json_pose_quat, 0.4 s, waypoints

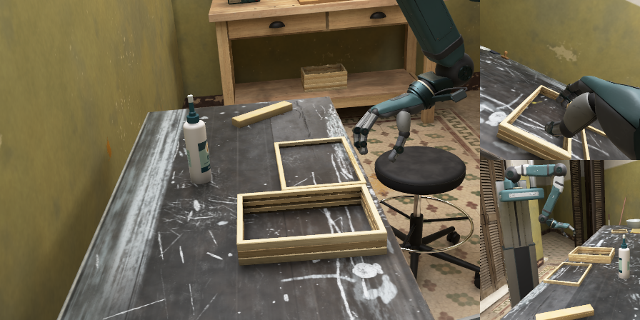R 223 346 175, -1 47 -88, 72 62 32, 46, tips 15 16 124, 21 77 125, 4 77 125. Camera -344 1260 668, 67 -61 -42, -70 -70 -9
{"arm": {"position": [0.223, 0.346, 0.175], "rotation": [0.101, -0.377, -0.893, -0.223], "gripper": 0.046, "thumb": [0.015, 0.016, 0.124], "index": [0.021, 0.077, 0.125], "middle": [0.004, 0.077, 0.125]}}

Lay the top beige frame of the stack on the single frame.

{"arm": {"position": [0.223, 0.345, 0.125]}}
